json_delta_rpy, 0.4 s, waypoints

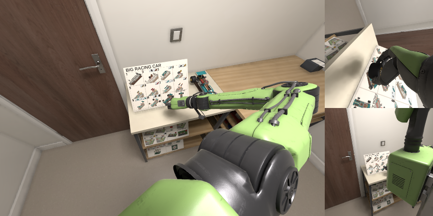R 442 -401 116, 61 -34 -71, 49 87 0, 46, tips 15 16 124, 25 77 125, 6 77 125, -10 43 56. Base. Head -38 52. Camera 110 -47 695, 48 -38 -79, -61 -79 0

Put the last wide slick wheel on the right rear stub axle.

{"arm": {"position": {"x": -0.6, "y": -0.1, "z": -0.2}, "rotation": {"roll": -0.5, "pitch": -0.1, "yaw": -0.6}, "grip": 0.34, "thumb": {"thumb_x": 4.0, "thumb_y": 43.4, "thumb_z": -15.2}, "index": {"index_x": -2.6, "index_y": -22.7, "index_z": -5.8}, "middle": {"middle_x": -1.2, "middle_y": -21.8, "middle_z": -7.0}, "ring": {"ring_x": 0.0, "ring_y": -0.8, "ring_z": 0.5}}, "base": {"forward": 0.0, "left": 0.0, "turn_left": 1.6}, "head": {"pan": 0.3, "tilt": 0.0}}
